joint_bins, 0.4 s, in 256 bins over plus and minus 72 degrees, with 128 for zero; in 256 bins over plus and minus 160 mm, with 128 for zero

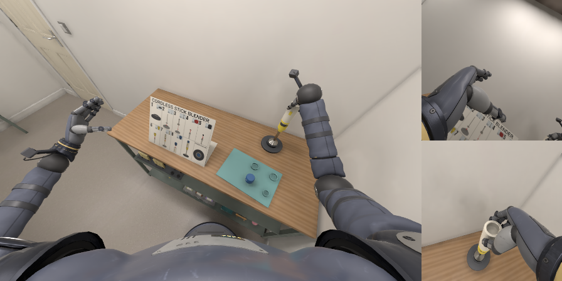R joints 32 26 -9 90 -4 -85 76, 653 -405 329, 38 9 -92, 39 -92 7, 36, tips 19 22 124, 25 71 126, 3 74 125, -13 64 121, -28 67 109. L joints -16 54 8 94 3 40 125, 502 385 436, 43 -90 6, -80 -41 -43, 96, tips 15 12 123, 21 -106 124, 4 -106 125, -13 -107 122, -28 -104 102. Torso joints 929. Camera 122 0 810, 57 0 -82, -1 -100 0

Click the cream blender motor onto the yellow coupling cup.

127 128 128 126 127 131 129 54 129 127 129 128 128 128 128 128 128 128 128 128 128 128 128 128 128 128 128 128 128 128 255 128 128 128 128 128 128 128 128 128 128 128 128 128 128 128 128
